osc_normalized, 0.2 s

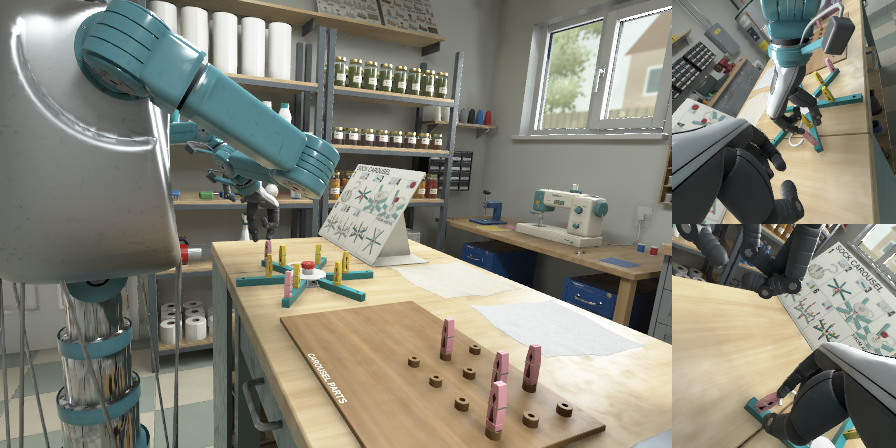R 383 37 87, -3 0 -100, 98 20 -2, 13, tips 16 28 124, 15 67 126, 6 43 74. L 377 164 153, 0 0 -100, -50 87 0, 6, tips 17 -31 107, 18 -62 108, 6 -44 74. Base. Camera -95 -855 316, 62 76 -19, 78 -62 5

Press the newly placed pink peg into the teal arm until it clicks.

[0.003, -0.173, 0.097, -0.006, 0.005, -0.033, 0.70, 0.000, 0.000, 0.000, 0.000, 0.000, 0.000, 0.000, 0.000, 0.000, 0.000, 0.000, 0.000, 0.000, 0.000, 0.000, 0.86, 0.000, 0.000, 0.000, 0.000, 0.000, 0.000, 0.000, 0.000, 0.000, 0.000, 0.000, 0.000]
